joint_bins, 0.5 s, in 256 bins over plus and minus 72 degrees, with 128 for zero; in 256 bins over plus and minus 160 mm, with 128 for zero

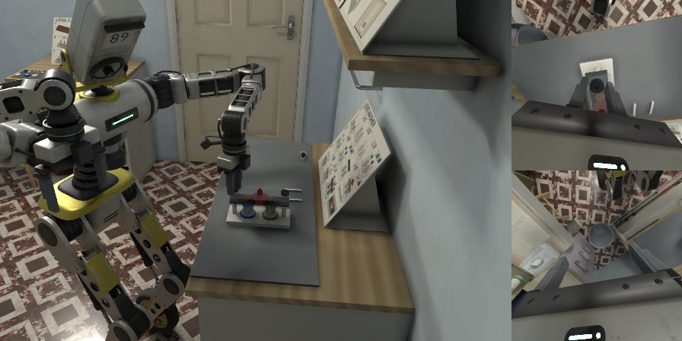R joints -3 115 36 124 -50 99 -133, 278 -292 1079, 0 0 -100, 0 100 0, 110. L joints 98 46 -100 121 -88 83 -104, 366 151 876, 0 0 -100, -3 100 0, 32. Torso joints 338. Base. Camera 922 -746 1539, -41 76 -50, 87 49 2

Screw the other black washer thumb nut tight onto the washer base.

128 128 128 127 129 128 128 255 131 127 126 128 130 127 226 74 126 128 128 128
